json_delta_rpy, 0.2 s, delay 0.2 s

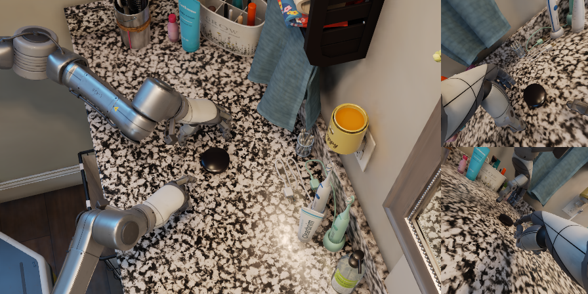R 703 -134 37, 30 17 -94, 83 44 34, 0, tips 27 85 102, 31 118 131, 6 44 71, -11 41 63. L 804 6 79, -2 2 -100, -99 -10 2, 90, tips 10 2 133, 25 -105 135, 6 -104 135, -11 -105 131. Camera 613 -776 1413, 14 48 -86, 96 -27 1

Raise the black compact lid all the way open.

{"left": {"position": {"x": -0.3, "y": 0.3, "z": -0.1}, "rotation": {"roll": -0.1, "pitch": -0.1, "yaw": -0.1}}}
